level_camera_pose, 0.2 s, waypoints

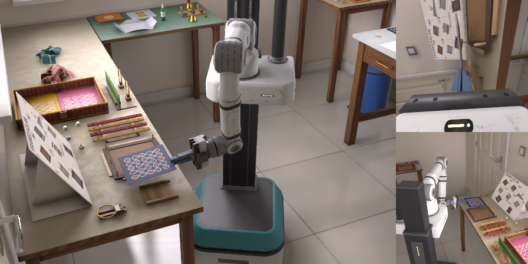R -108 974 1418, -93 11 -36, 10 99 4, 2. Base. Camera 1037, -1 52 86, 100 2 0
R473744604407511464510599504002 B500500500

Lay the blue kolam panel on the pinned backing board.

R464744625407511464510599504000
